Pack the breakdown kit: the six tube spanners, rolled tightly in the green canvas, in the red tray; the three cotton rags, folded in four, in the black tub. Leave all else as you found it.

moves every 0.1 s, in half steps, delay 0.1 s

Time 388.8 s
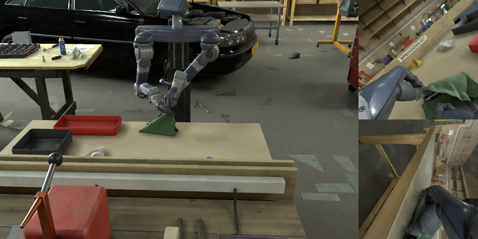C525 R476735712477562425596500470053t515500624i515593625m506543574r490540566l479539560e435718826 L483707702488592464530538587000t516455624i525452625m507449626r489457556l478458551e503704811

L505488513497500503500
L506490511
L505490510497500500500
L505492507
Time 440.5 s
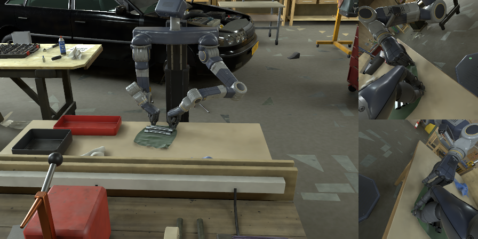C525 R461734720499600497596500471000t515538625i517551626m506545563r490543556l478542551e442723789 L491734710493600498595506470000t515460625i525451625m505450625r491460562l479460555e585692737

Li495515493r499500497l500500498
Ll500500498
Lr500499497l500499498
Lr500499498l500499498
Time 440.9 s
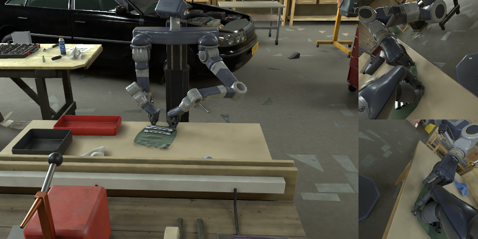C525 R462734720499600497596500471000t515538625i517551626m506545563r490543556l478542551e442723789 L491734710493600498595506470000t516460625i525452625m505450625r490460558l479460553e585692737

Lt503470486i494514494
R500498500501500499500 L500502500503500497500r500499499l500499499
R500494497504500498500 L499496499504500496500
R498488493507500498500 L498490496507500495500i496515493r500499499
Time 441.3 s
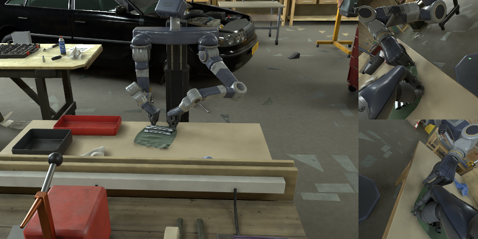C525 R462734719499600499596500471000t515538625i517551626m506545563r490543556l478542551e442723787 L491734710495600500595505470000t515460625i522451625m505450625r490458556l478458551e585691735

R498482490508500497500 L495484493508500494500r499499499
R498482490513500495500 L495484493511500494500
R497482489515500495500 L495482490514500494500
R497482486515500495500e484492455 L495482487517500494500r500499500
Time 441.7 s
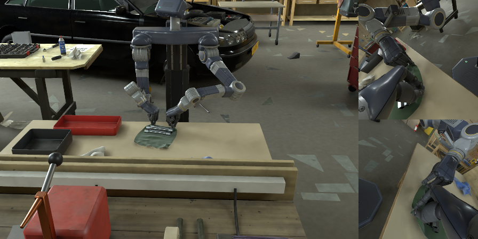C525 R461730717502600508596500471000t515538625i517551626m506545563r490543556l478542551e442722779 L491730708499600508596503471000t515460625i524451625m505450625r490458556l478458551e581688730

R496482483517500494500e457490458 L494484486520500494500
R494486483520500494500e445486460 L492486485520502494500
R492488485520500494500e449484461 L494486483518502495500
R494488483520500494500e456484462 L494488483518500495500
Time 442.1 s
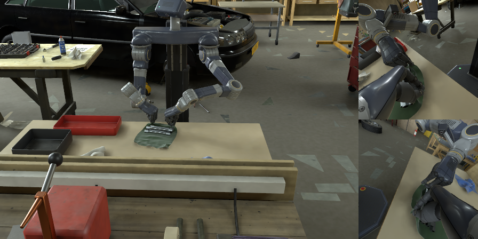C525 R460727713507597522596500471000t515538625i517551626m506545563r490543556l478542551e432719770 L489727704504597523595503470000t515460625i524451625m505450625r490457556l478458551e575684724

R494488483520500494500e462482462 L495490482520500494500
R494490480518502495500e466480463 L494490480518500492500
R494492480518502495500e472480466 L492490479517500494500
R495494482517500494500e476480467 L494492480515500495500
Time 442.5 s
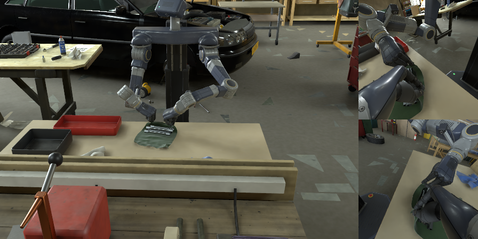C525 R459725710511593536595501470000t515539625i517551626m506545563r490543556l478542551e425715762 L488725700508593537596503471000t515460625i524451625m505450625r490457556l478458551e567680719

R495494482514500494500e479482470 L494494483515500495500
R497494486511500497500e485484475 L495496487513500495500
R497494492508500497500e489488482 L498496493508500497500
L500496497
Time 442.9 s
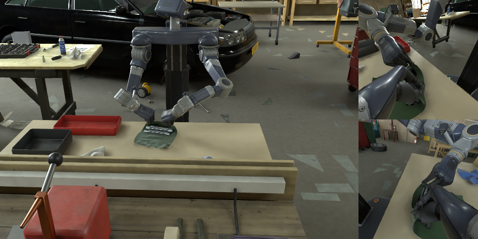C525 R458724706514589544596500471000t515539625i517551626m506545563r490543556l478542551e421712757 L487724697511588545596503471000t515460625i524451625m505450625r490457556l478458551e561678716

hold
hold
hold
R500500497 L500500500
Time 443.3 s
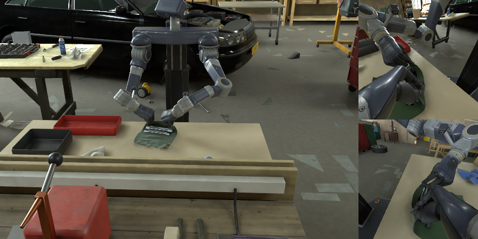C525 R458723706514588545596500470000t515539625i517551626m506545563r490543556l478542551e421712757 L487724697511588546596503471000t515460625i524451625m505450625r490457556l478458551e560678716

R500500494501500501500e488492492 L498500496501502501500
R498498493503500500500e483488489 L498498493503502500500
R495498490e485488489 L497498492
R497498492501500499500e487488488 L497496492
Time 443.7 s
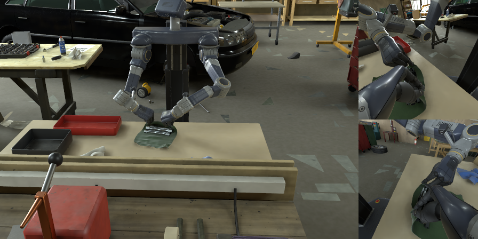C525 R457723705514588546596500470000t515539625i517551626m506545563r490543556l478542551e419710755 L486724695512588547595503470000t515460625i524451625m505450625r490457556l478458551e558677715

R498498490e487488488 L497496492501500501500
R498498490e487488488 L498498490503500500500
R497498492503500500500e487488488 L498498490
R497498492e487486488 L498498493
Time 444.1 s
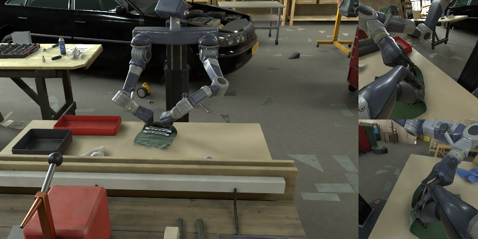C525 R457723702514587548596500471000t515539625i517551626m506545563r490543556l478542551e416708753 L486723693512587548595503470000t515460625i524451625m505450625r490457556l478458551e555676714

R497498492e487488491 L498498493501500501500
R500498494e488490492 L498498496
R500500497e490492493 L499498499
Re493494496
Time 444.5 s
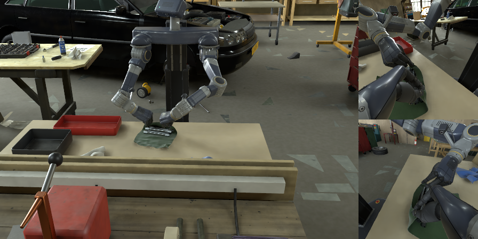C525 R456723700514587548596500471000t515539625i517551626m506545563r490543556l478542551e413706752 L485723692511587549595504470000t515460625i524451625m505450625r490457556l478458551e553675714

hold
L501500501
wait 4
L503498503
hold
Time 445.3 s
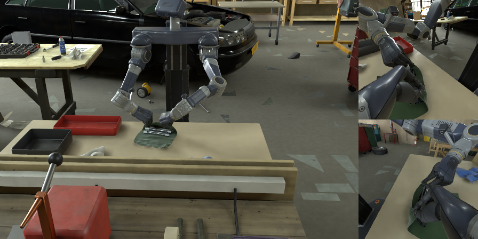C525 R456723700515587547596500470000t515539625i517551626m506545563r490543556l478542551e413706752 L485723691511587549595504470000t515460625i524451625m505450625r490457556l478458551e552675714

L503498503
hold
hold
R501496501501500499500 L501496501
R500494500e491490495 L500494500501500499500
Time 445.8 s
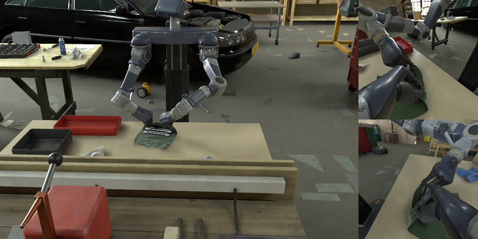C525 R456723700515587548596500470000t515539625i517551626m506545563r490543556l478542551e413705752 L485723691511587549595504470000t515460625i524451625m505450625r490457556l478458551e553675714

R500492500e486488495 L500494500
R499492499e487488493 L500494500
R500492497e488490492 L499492499
R501492499e487488493 L499490499
